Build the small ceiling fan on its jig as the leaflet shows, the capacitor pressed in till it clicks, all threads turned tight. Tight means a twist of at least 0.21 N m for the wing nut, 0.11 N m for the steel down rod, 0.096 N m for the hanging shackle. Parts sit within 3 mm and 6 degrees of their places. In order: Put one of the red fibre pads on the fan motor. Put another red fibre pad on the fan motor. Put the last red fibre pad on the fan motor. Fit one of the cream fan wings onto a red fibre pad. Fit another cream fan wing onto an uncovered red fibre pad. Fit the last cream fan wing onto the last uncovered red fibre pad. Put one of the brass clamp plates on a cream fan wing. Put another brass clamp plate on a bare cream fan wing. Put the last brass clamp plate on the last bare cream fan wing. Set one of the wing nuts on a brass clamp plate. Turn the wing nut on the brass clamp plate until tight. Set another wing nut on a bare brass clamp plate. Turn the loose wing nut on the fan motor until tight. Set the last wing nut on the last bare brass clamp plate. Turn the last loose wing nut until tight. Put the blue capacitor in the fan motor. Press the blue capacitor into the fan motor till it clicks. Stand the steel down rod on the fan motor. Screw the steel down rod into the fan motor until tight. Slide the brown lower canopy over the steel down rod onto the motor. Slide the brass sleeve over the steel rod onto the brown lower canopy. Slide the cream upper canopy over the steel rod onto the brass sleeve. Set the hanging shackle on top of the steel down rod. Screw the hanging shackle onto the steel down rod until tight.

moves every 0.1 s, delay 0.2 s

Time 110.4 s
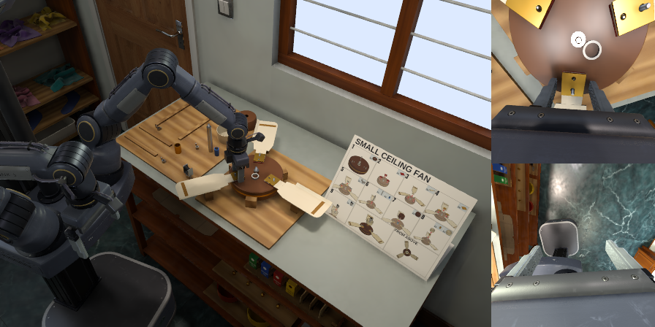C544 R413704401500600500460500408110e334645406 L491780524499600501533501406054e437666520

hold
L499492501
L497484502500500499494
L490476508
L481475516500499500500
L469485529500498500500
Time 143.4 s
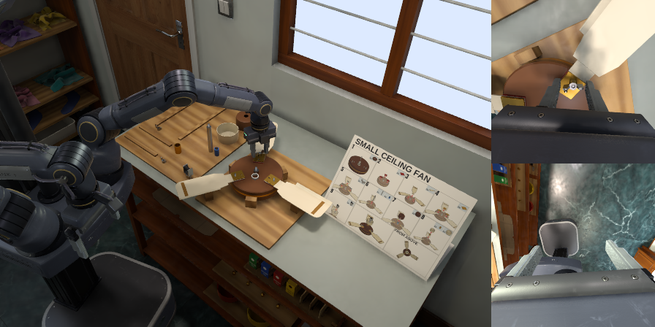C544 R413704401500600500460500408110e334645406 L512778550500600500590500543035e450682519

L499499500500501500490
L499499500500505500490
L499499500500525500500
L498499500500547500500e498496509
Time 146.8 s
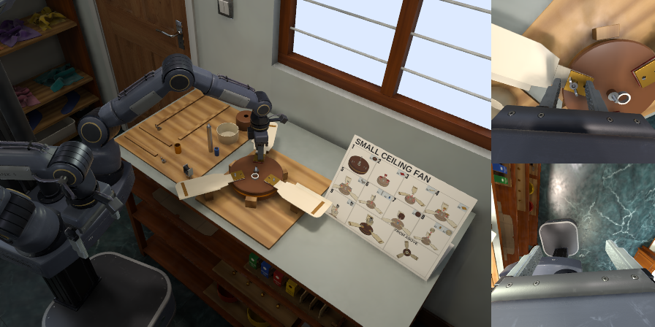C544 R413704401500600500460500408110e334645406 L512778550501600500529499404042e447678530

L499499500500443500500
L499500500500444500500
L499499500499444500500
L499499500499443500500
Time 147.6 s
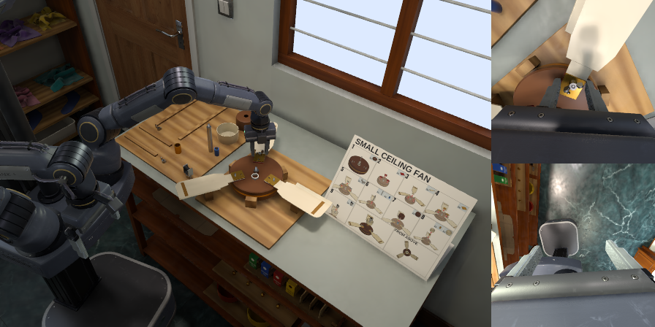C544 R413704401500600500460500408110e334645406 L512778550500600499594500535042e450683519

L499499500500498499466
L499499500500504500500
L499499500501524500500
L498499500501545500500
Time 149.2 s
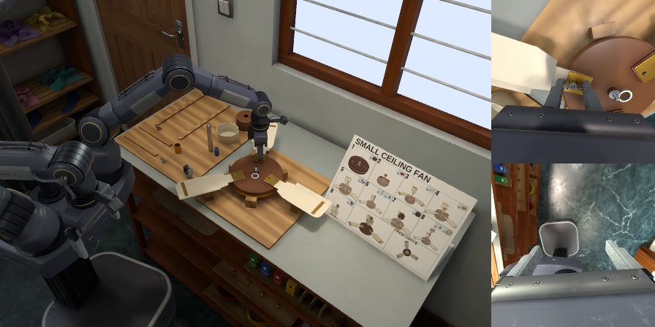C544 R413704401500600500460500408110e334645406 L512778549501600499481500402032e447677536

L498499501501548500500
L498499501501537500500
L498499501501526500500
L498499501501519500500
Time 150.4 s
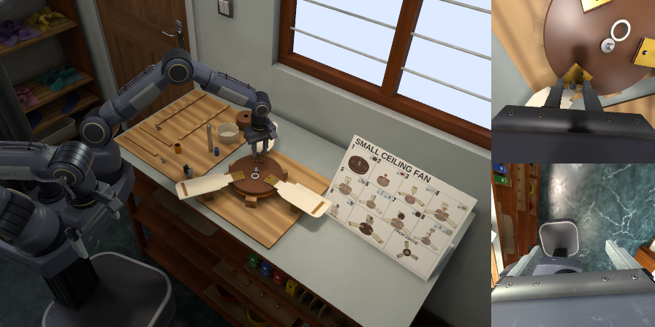C544 R413704401500600500460500408110e334645406 L512778549501600499408501461032e445677543

L498499501500510500500
L498499501500507500500
hold
hold
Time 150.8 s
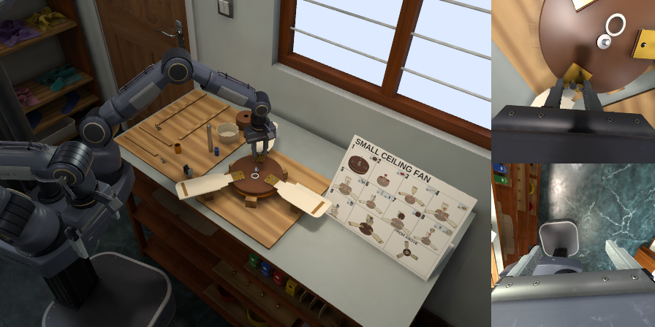C544 R413704401500600500460500408110e334645406 L512778549501600499404501473032e445677544

L498499501500501500516
hold
hold
hold
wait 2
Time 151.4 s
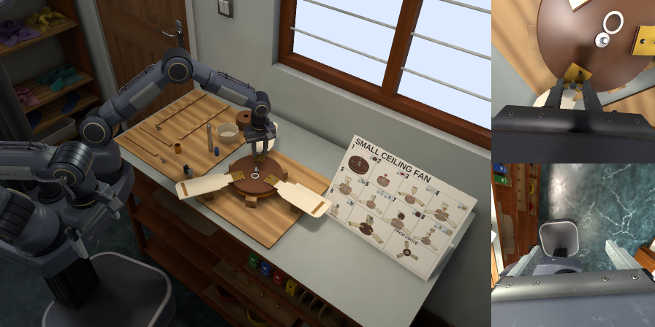C544 R413704401500600500460500408110e334645406 L512778550501600499404501474041e445677544

L499498499
L499492499
L497485500
L487480501
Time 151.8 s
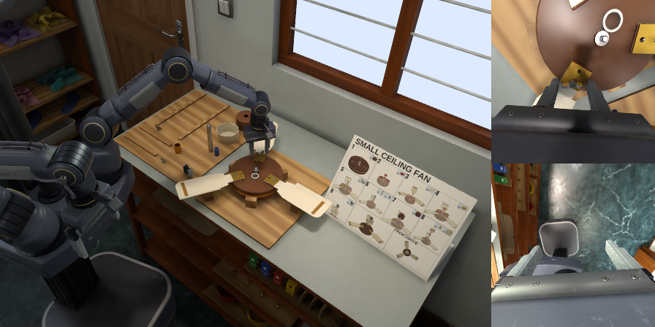C544 R413704401500600500460500408110e334645406 L512778550501600499403501474048e445677544

L475480503500501500500
L459486505500505500500
L446496507500510500500
L441504508500515501500
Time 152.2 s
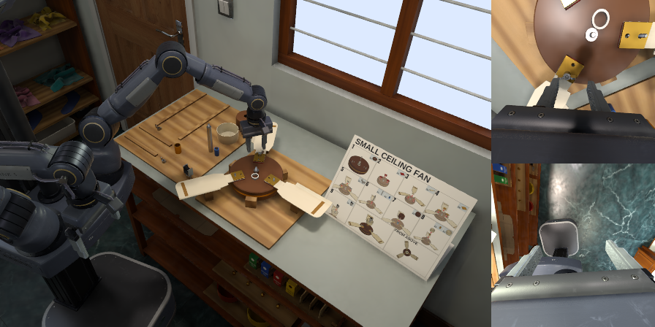C544 R413704401500600500460500408110e334645406 L502770551501600499403501477048e437667546

L440509509500518501500
L441510508500520501500
L440510508500521501500
L439510508500522500500
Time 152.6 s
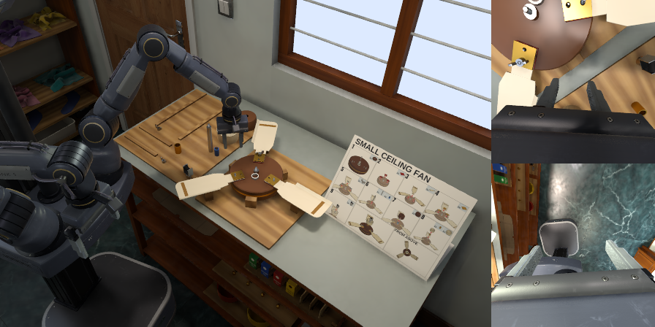C544 R413704401500600500460500408110e335645406 L481773554501600499400501497048e424658552

L440511508500523500500
L440511508500523501500
L439511508501522501500
L441510508501520500500
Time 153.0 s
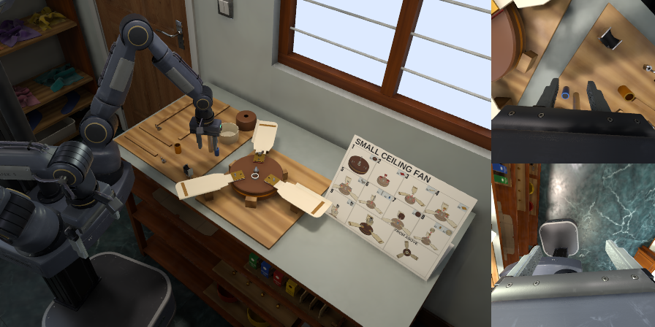C544 R413704401500600500460500408110e335645406 L456778558500600499405500530048e412653556

L441510508500519500500
L448509507500516501500
L455509506500512501500
L463508505500509500500
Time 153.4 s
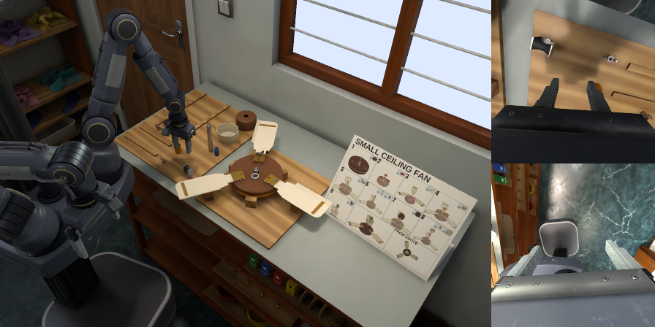C544 R413704401500600500460500408110e335645406 L432782561500600500417500555048e404650558

L470507504500506500500
L481506503
L488506502
L495504502500500500500
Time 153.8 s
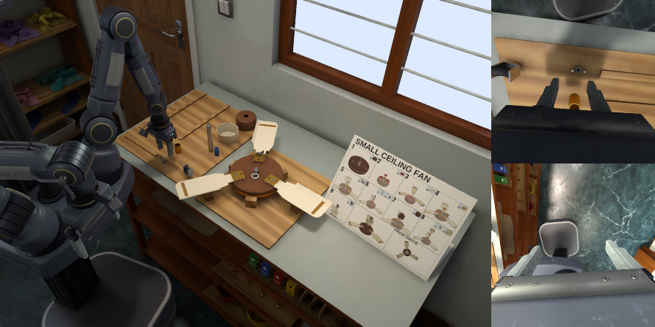C544 R413704401500600500460500408110e335645406 L417786563500600500424500565048e403651560

hold
hold
hold
L499505498
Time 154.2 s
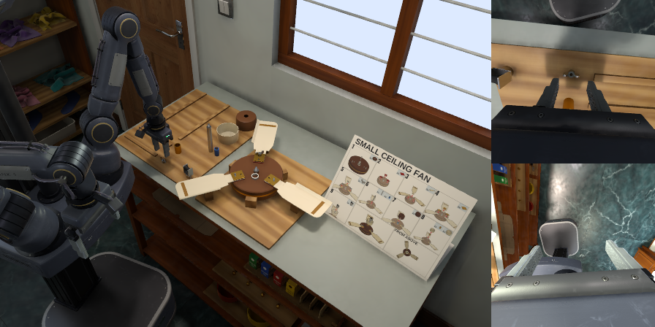C544 R413704401500600500460500408110e335645406 L416787563500600500424500565048e404651561

L499512496500501500500
L499519496
L500520498
L499517499
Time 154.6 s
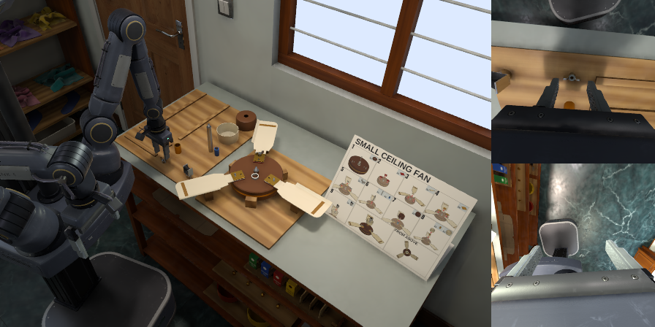C544 R413704401500600500460500408110e335645406 L416793562500600500425500566048e411655562

L499511499500500500460
L499506500500500500460
L499503500500500500460
hold
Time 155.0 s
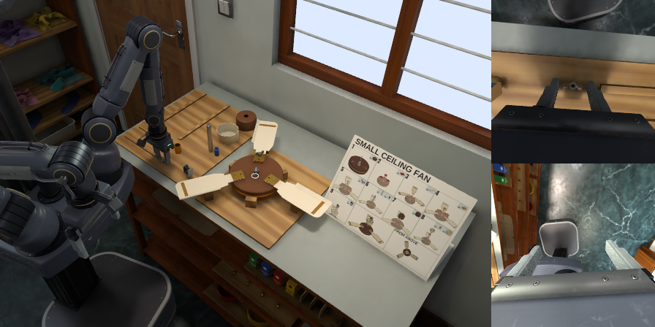C544 R413704401500600500460500408110e335645406 L416797562499600500425500566048e420661562

L499499500500500499460
hold
hold
hold
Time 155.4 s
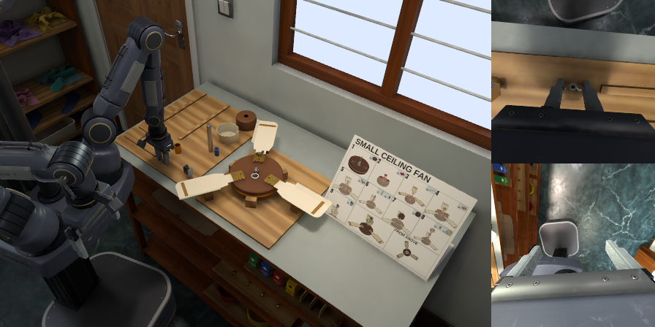C544 R413704401500600500460500408110e335645406 L416798562500600500425500566032e421661562

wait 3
L499493500
L500484500
L503473498
L509466496500498500500e453471486
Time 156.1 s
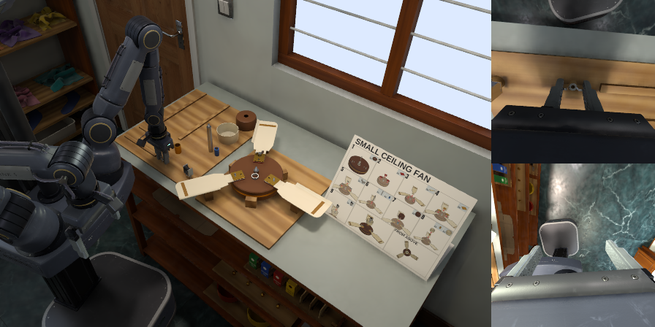C544 R413704401500600500460500408110e335645406 L416793562500600500425500566032e416658562

L520466491500487500500e462477482
L530471486500475500500e476486485
L535479485500468500500e491493490
L533487486500467500500
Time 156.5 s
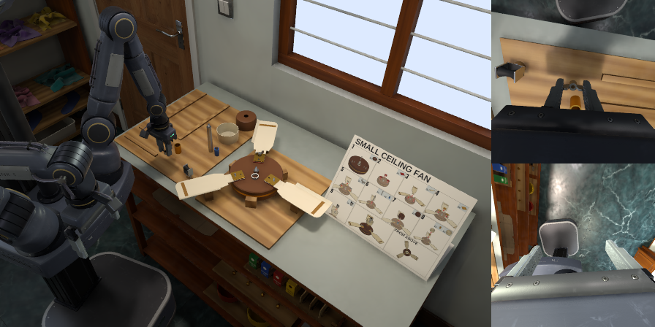C544 R413704401500600500460500408110e335645406 L424781558500600500414500551032e401648556

L532492486500466500500
L529495487500467500500
L528496488500467499500
L526496489500466499500
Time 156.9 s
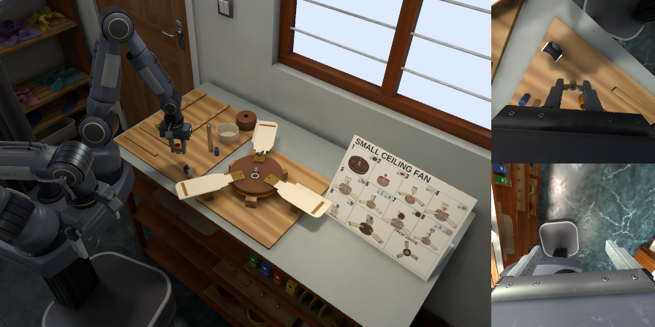C544 R413704401500600500460500408110e335645406 L438777553499600501400499506032e404648553

L525496490500467500500
L525496490500467500500
L523497490500467499500
L522497490500467499500
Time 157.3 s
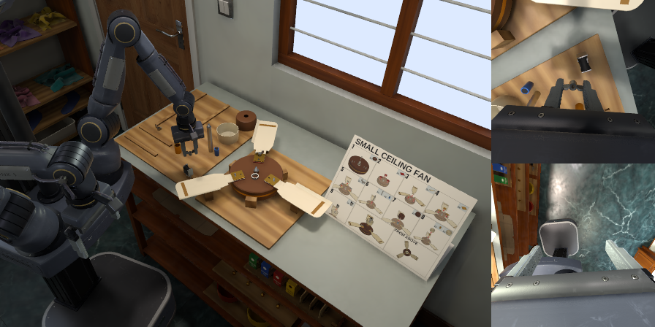C544 R413704401500600500460500408110e335645406 L450776547499600500411500454032e410649549

L523496490500466499500
L522496491500467500500
L521497491500467500500
L522497491500467500500
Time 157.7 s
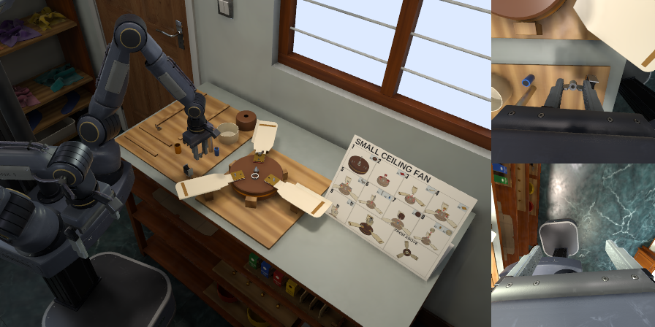C544 R413704401500600500460500408110e335645406 L460775543500600500443500418032e415651544

L522496491500467499500
L522496490500467499500
L522496490500467499500
L521497491500468500500
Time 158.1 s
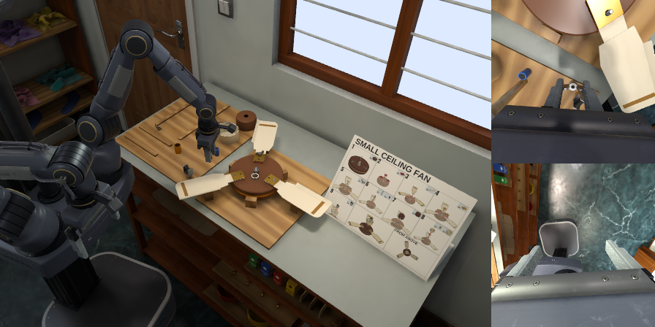C544 R413704401500600500460500408110e335645406 L468773540500600500482500402032e421653537

L521497491500467500500
L522496491500466500500
L522496490500467499500
L522496490500467499500
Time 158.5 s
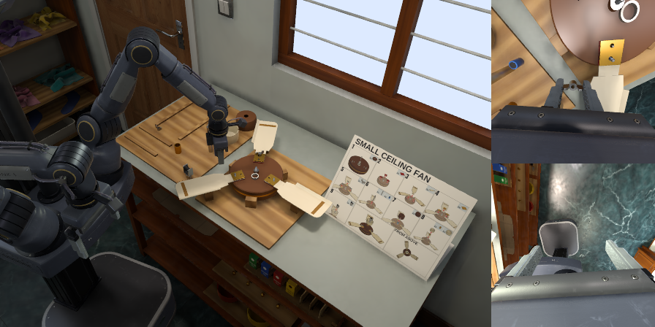C544 R413704401500600500460500408110e335645406 L478772536500600500529500404032e426655530

L522497490500466500500e513511476
L523496491500466500500
L524496490500467499500
L524496490500467499500
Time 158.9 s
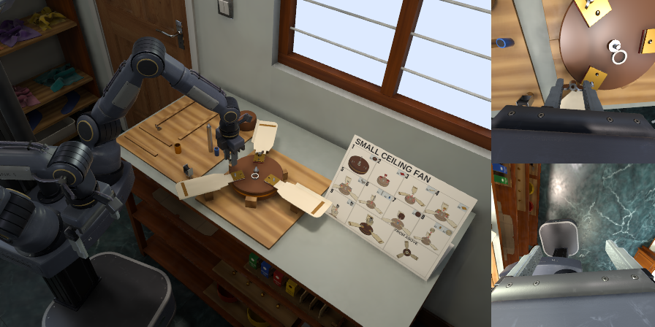C544 R413704401500600500460500408110e335645406 L487771531499600500571501429032e431660521

L525496489500467500500
L525496489500468500500
L527496489500467499500
L529496488500466499500
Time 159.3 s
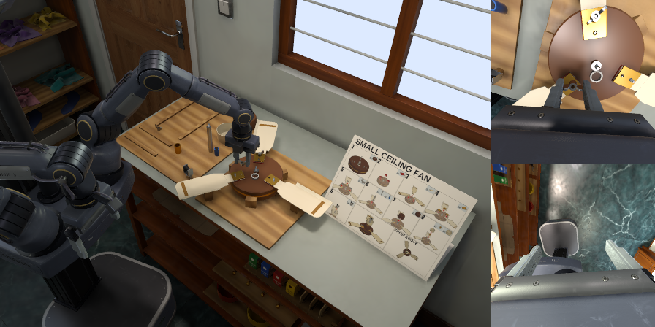C544 R413704401500600500460500408110e334645406 L500769526500600500597500475032e436666513

L530496488500467499500
L531497487500469500500
L531499487500471500500
L530502487500474499500
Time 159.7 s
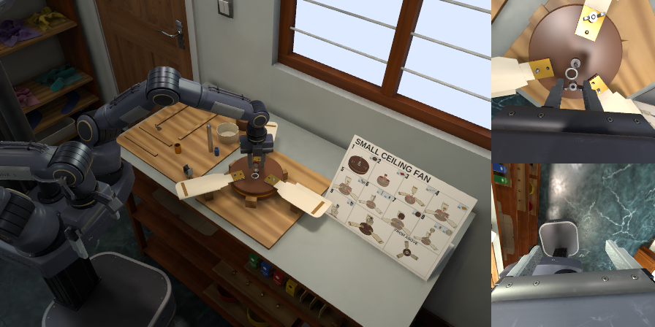C544 R413704401500600500460500408110e334645406 L513768521499600500598501522032e442675506

L526506489500481499500
L520510492500488499500
L511511496
L504511498
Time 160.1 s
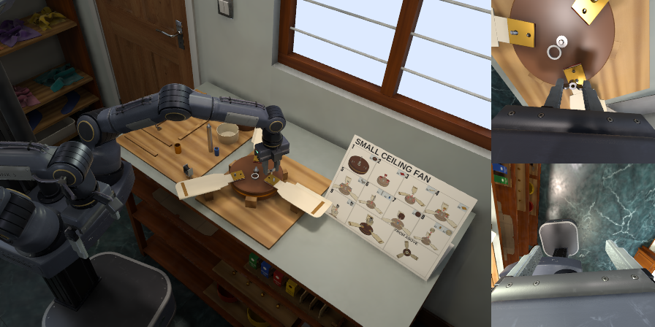C544 R413704401500600500460500408110e334645406 L523772516500600500589500545032e449687505

L499506500500500500500
hold
L499499500
hold
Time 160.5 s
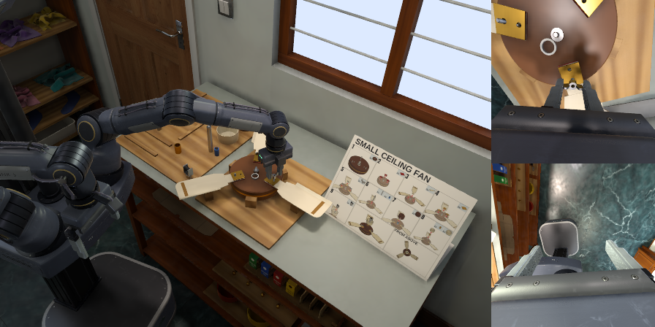C544 R413704401500600500460500408110e334645406 L524774516500600500589500545032e450689505

hold
L499501501
L498502502501500499500
L498504501
L498504500501500500500
L499506500
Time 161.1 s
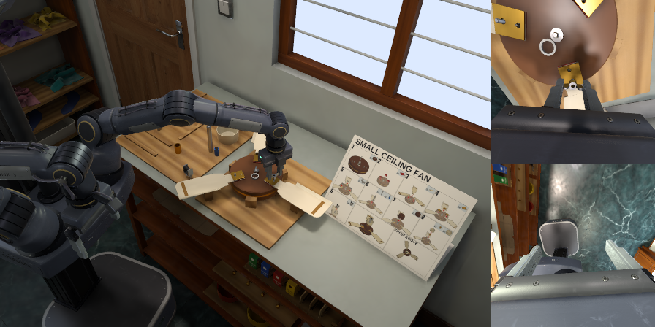C544 R413704401500600500460500408110e334645406 L524775517501600501589499545032e450689504

L499509500
L500500500500500500500
L499499500
hold
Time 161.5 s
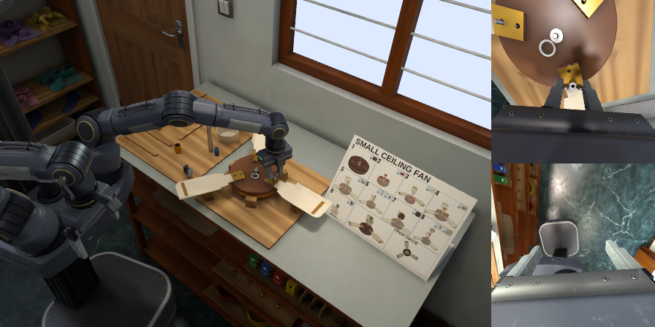C544 R413704401500600500460500408110e335645406 L524775517501600502589498545032e450690504

hold
hold
hold
L498497501
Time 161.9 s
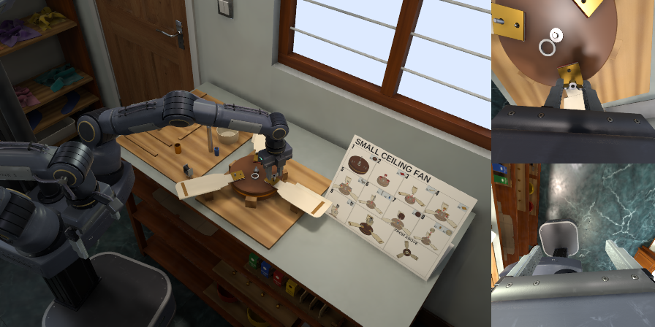C544 R413704401500600500460500408110e334645406 L524775516501600502589499545032e450689504

L498495501
hold
hold
hold
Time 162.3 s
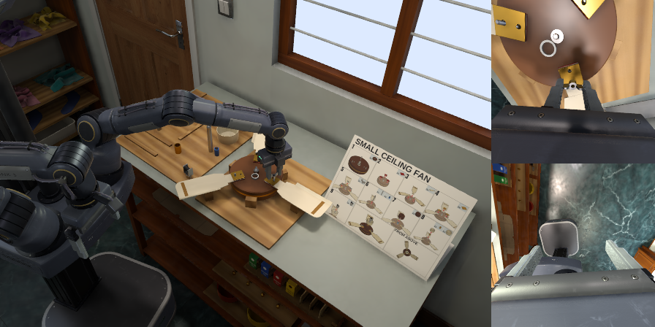C544 R413704401500600500460500408110e334645406 L523774517501600502589499545032e450689504

hold
L499500500
L500502499
L500504499
L499505500
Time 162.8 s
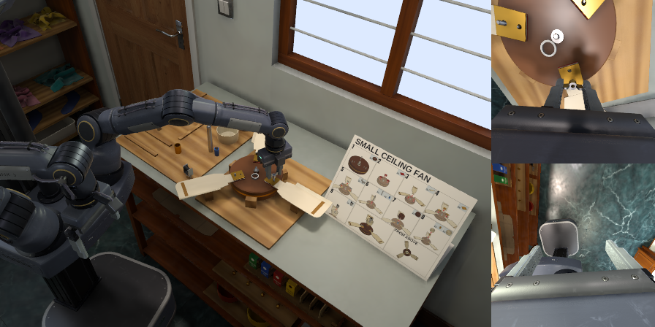C544 R413704401500600500460500408110e334645406 L523774516501600502589499545032e450689504

L498505500
L498505501
L499505501
L499504501
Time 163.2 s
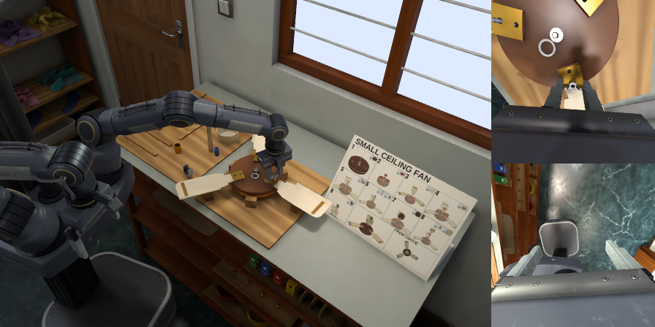C544 R413704401500600500460500408110e334645406 L523777516501600502589498545032e450690504

hold
hold
L499503501500524501500
L499503501500548501500
L499503501500559501500
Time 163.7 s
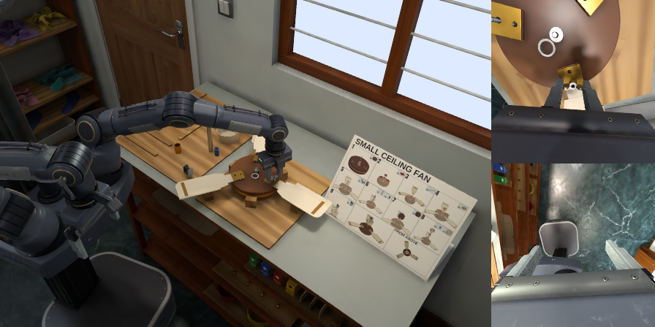C544 R413704401500600500460500408110e334645406 L524777516501600502590498543032e451690505

L498503501500560502500
L498503501501561502500
L498503501501561502500
L497503501501562502500e503501509
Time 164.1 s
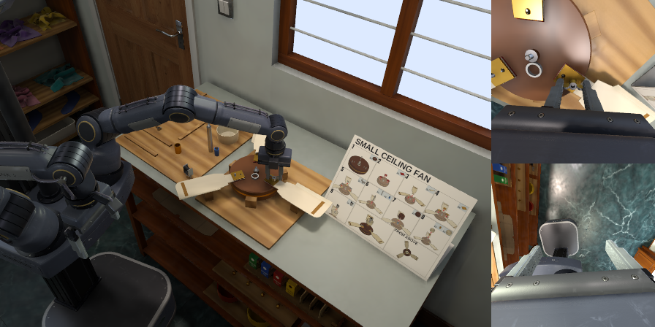C544 R413704401500600500460500408110e335645406 L524777516502600501588499452032e451687510

L497503502501561503500
L497503502502562503500
L497503502502561502500
L497503502502561501500
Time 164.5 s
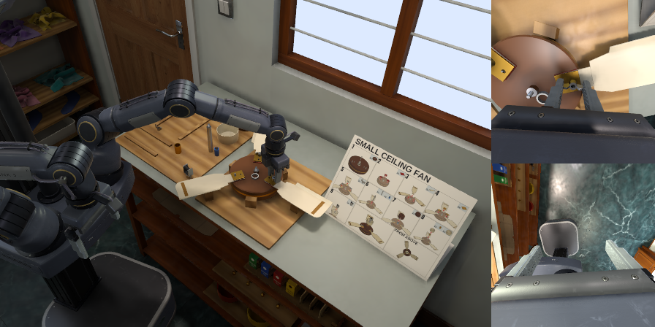C544 R413704401500600500460500408110e334645406 L524777516501600500519500402032e451687515

L497503502501562502500
L497503502501562502500
L497502502501561502500
L497502503501562502500
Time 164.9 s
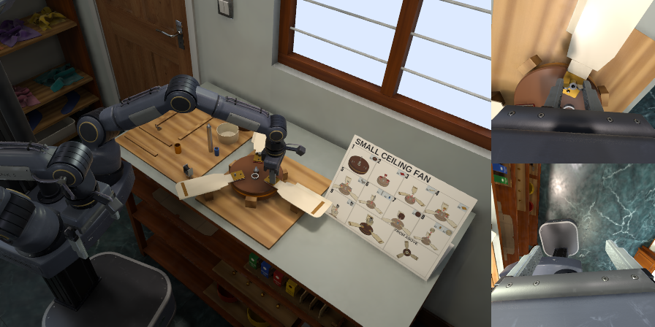C544 R413704401500600500460500408110e334645406 L524777516501600501437502422032e452686520

L498502503501558502510
L498502503501539501500
L498502503500518501500
hold
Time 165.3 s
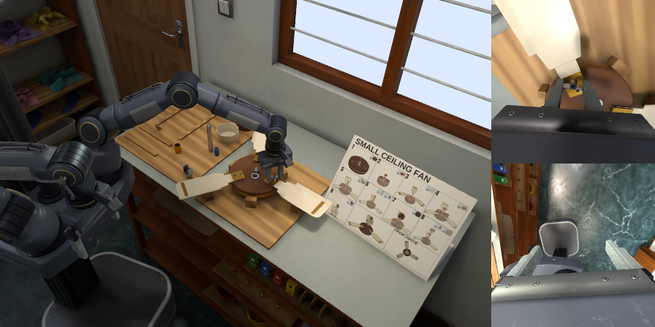C544 R413704401500600500460500408110e334645406 L524777516501600501401502486032e452686524

hold
hold
hold
hold
L499499500500475499500e500500490
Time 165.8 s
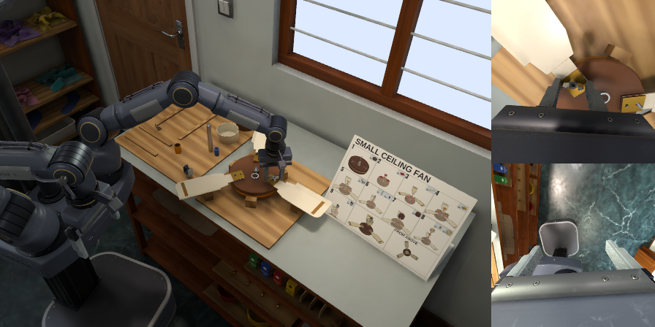C544 R413704401500600500460500408110e334645406 L523778516500600501400500490042e452686525

L499499500500450499500
L499499499500439499500
L499500500500438499500
L499500500500438499500
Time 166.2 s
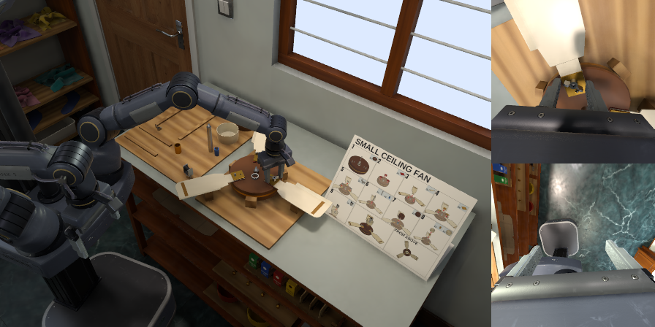C544 R413704401500600500460500408110e334645406 L524778516501600501421501438042e452686521

L499499501500437499500
L499498500500437499500
L498499500500438499500
L499500500500437498500
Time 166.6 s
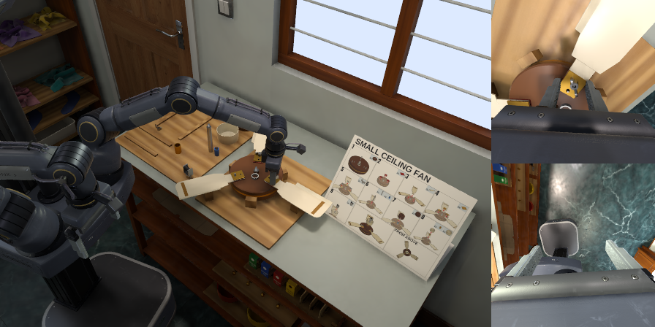C544 R413704401500600500460500408110e334645406 L524778517500600502498502400042e452687516

L499500501500438498500
L499499500499437498500
L499499500499439499500e499506486
L499499500500438499500
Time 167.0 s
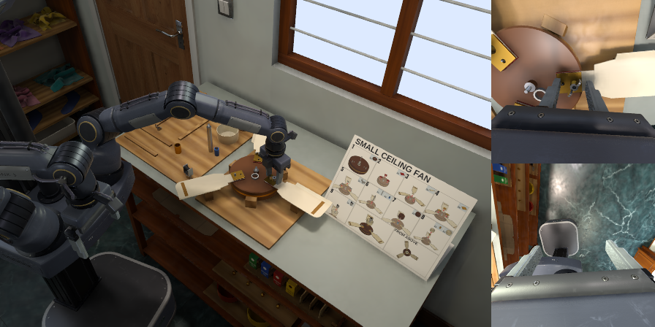C544 R413704401500600500460500408110e334645406 L523778516501600502577500437042e451688511

L499499500500442499460
L499499500500463499460
L499499501500485499460
hold
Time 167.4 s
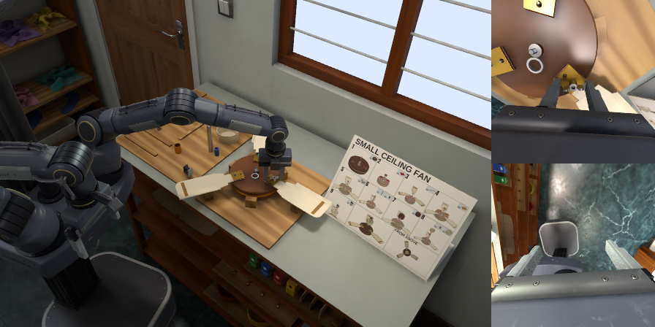C544 R413704401500600500460500408110e334645406 L523778516500600502600499508042e451690506

hold
L499499500500501500467
L498499500500505500500
L498499500500525501500
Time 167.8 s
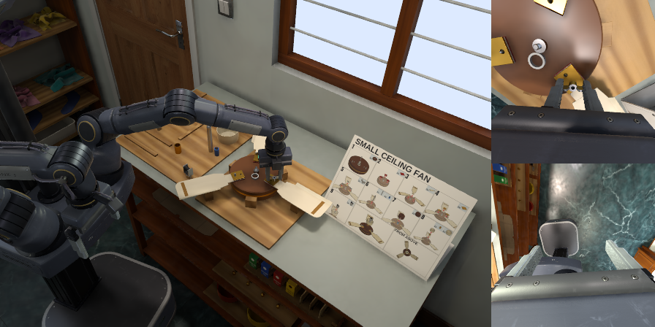C544 R413704401500600500460500408110e334645406 L524778517501600502600499509032e451690506

L498499500500547501500
L498499500500559501500
L498499500500561502500
L497499500501562502500
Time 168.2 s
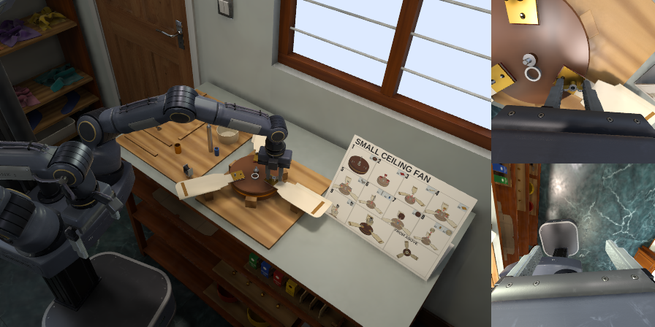C544 R413704401500600500460500408110e334645406 L524778516502600501585499447032e451688509

L497499500501564502500e502500509
L496499501501563503500
L496499501502562503500
L496499502502562502500
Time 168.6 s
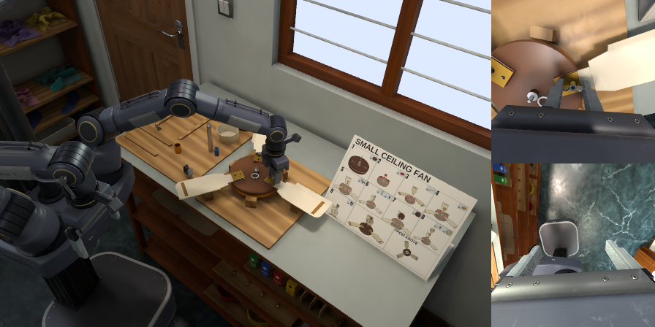C544 R413704401500600500460500408110e334645406 L524778516501600500511500401032e451687514

L496499502502563502500
L496499502502562502500
L496499503501563501500
L497499503501562501500
